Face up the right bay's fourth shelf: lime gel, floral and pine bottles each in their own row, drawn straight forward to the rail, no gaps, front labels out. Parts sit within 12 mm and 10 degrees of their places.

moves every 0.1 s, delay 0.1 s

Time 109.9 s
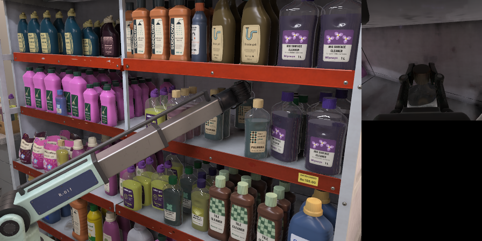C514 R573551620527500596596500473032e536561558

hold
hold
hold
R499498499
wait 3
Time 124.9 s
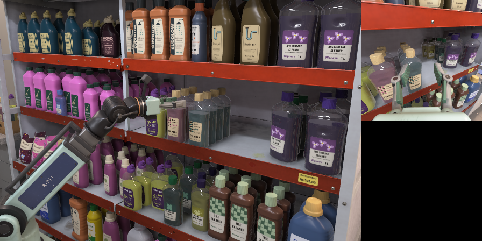C514 R498555538587500549549500413057e431572507

hold
hold
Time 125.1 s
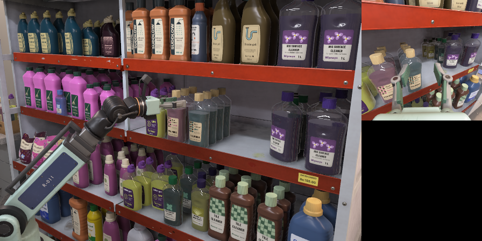C514 R498555538587500549549500413057e431572507

done
